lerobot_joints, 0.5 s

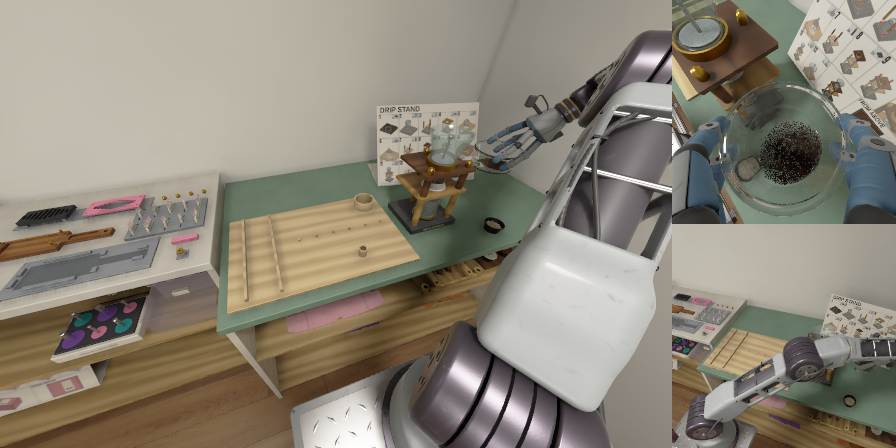R joints 59 51 51 35 92 -24, 777 -507 1009, 38 48 -79, 79 -62 0, 121, tips 19 -69 147, 18 68 147, -18 63 147, -18 -63 147. Torso joints 336. Head -18 43. Camera 315 164 1313, 70 -23 -68, -31 -95 0
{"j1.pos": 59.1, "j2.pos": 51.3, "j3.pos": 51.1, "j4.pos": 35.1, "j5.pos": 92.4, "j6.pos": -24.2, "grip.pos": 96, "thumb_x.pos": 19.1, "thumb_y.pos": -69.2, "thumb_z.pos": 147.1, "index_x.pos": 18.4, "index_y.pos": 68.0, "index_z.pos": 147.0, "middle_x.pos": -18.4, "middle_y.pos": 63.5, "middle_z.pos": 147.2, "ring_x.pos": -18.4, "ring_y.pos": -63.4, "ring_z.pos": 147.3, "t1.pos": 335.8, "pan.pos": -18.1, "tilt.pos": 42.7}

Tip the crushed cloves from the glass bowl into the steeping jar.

{"j1.pos": 57.9, "j2.pos": 42.6, "j3.pos": 56.8, "j4.pos": 32.5, "j5.pos": 95.1, "j6.pos": -23.9, "grip.pos": 84, "thumb_x.pos": 18.4, "thumb_y.pos": -22.3, "thumb_z.pos": 148.5, "index_x.pos": 18.4, "index_y.pos": -0.9, "index_z.pos": 142.1, "middle_x.pos": -18.4, "middle_y.pos": -3.3, "middle_z.pos": 137.2, "ring_x.pos": -18.4, "ring_y.pos": 2.6, "ring_z.pos": 137.7, "t1.pos": 335.8, "pan.pos": -18.3, "tilt.pos": 42.6}
